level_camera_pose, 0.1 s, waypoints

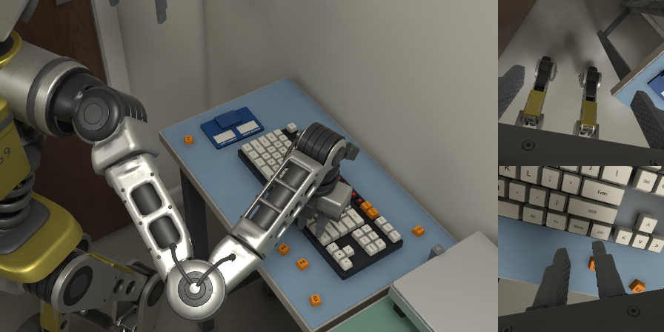R 113 963 715, 0 100 2, 86 1 -51, 24. L -228 819 1164, 0 100 0, 87 0 -50, 110. Base. Camera 1025, 0 75 66, 100 0 0
R528741429500600502586501449024 L443705541500600500587500450110 B500500500

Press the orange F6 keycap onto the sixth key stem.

R526743423500600501576501435024 B500500501
